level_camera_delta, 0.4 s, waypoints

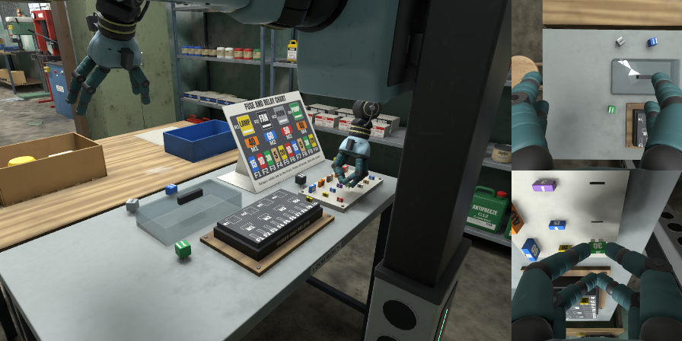R 270 417 918, -25 93 -28, 75 0 -66, 12, tips 19 -13 129, 19 15 131, -19 5 127, -19 -5 127. L -284 123 666, -34 89 30, 67 0 74, 112, tips 19 66 131, 19 -66 131, -19 -66 131, -19 66 131. Base. Camera 491, 0 38 92, 100 0 0

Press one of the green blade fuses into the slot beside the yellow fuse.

R440462451498499499488t499528484i500456466m500468474r500532474 L500500500500500500500 B500500500
